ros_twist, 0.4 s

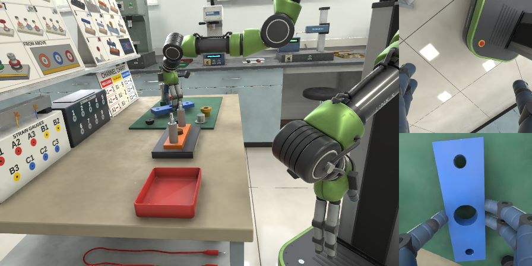R 406 -602 838, 0 2 -100, 5 100 2, 44, tips 0 -30 144, 12 31 146, -12 31 146. L 418 115 741, -30 7 -95, -94 -19 28, 126, tips 0 75 145, 12 -74 147, -12 -74 147. Base. Camera 884 341 1114, -50 -79 -36, -83 55 -5

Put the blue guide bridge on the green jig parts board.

right_twist: {linear: {x: -0.001, y: 0.002, z: -0.024}, angular: {x: 0.00, y: 0.00, z: 0.00}}
right_gripper: {position: 0.029}
right_thumb: {thumb_x: 0.000, thumb_y: 0.000, thumb_z: 0.000}
right_index: {index_x: 0.000, index_y: 0.000, index_z: 0.000}
right_middle: {middle_x: 0.000, middle_y: 0.000, middle_z: 0.000}
left_twist: {linear: {x: 0.000, y: 0.000, z: 0.000}, angular: {x: 0.00, y: 0.00, z: 0.00}}
left_gripper: {position: 0.126}
left_thumb: {thumb_x: 0.000, thumb_y: 0.000, thumb_z: 0.000}
left_index: {index_x: 0.000, index_y: 0.000, index_z: 0.000}
left_middle: {middle_x: 0.000, middle_y: 0.000, middle_z: 0.000}
cmd_vel: {linear: {x: 0.000, y: 0.000}, angular: {z: 0.000}}
